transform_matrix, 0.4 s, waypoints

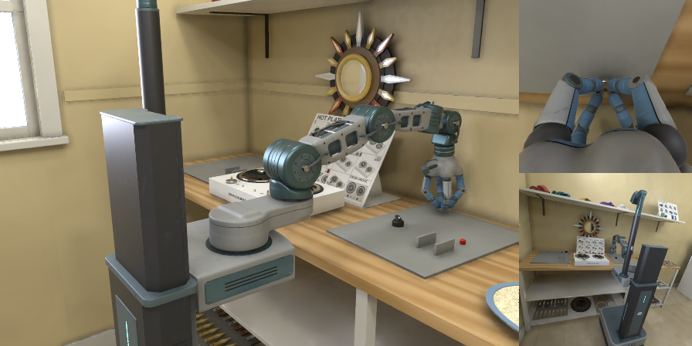R 788 -57 38, 9 -1 -100, 69 72 6, 20, tips 0 -18 156, 17 0 155, 0 21 157, -21 0 157. Base. Camera -485 -868 505, 56 79 -25, 82 -58 -2
matrix: -0.717 0.691 0.095 0.788 0.694 0.720 -0.006 -0.057 -0.073 0.061 -0.995 0.038; gripper: 0.020; thumb: 0.000 -0.018 0.156; index: 0.017 0.000 0.155; middle: 0.000 0.021 0.157; ring: -0.021 0.000 0.157
base: 0.000 0.000 0.000

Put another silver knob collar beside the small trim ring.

matrix: -0.717 0.690 0.096 0.732 0.693 0.721 -0.006 -0.038 -0.073 0.062 -0.995 0.107; gripper: 0.005; thumb: 0.000 -0.008 0.151; index: 0.003 0.000 0.149; middle: 0.000 0.003 0.148; ring: -0.003 0.000 0.148
